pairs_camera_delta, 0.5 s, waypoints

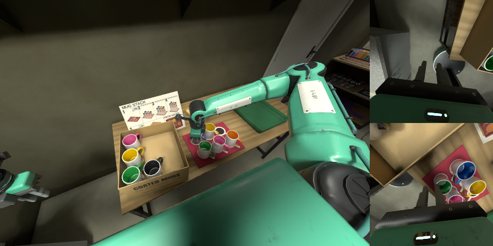R 53 87 671, -1 66 75, 12 -75 65, 17. L -507 253 429, 0 67 74, 92 -29 26, 26. Base. Head -22 48. Camera 800, 0 -67 -74

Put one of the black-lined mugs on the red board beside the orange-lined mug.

R: position x=-176 y=+58 z=-58 rotation rx=-0.4 ry=-19.3 rz=-21.6 | L: position x=-1 y=+0 z=+0 rotation rx=+0.0 ry=+0.1 rz=+0.0 | base forward=+0 left=+0 turn_left=+0.0
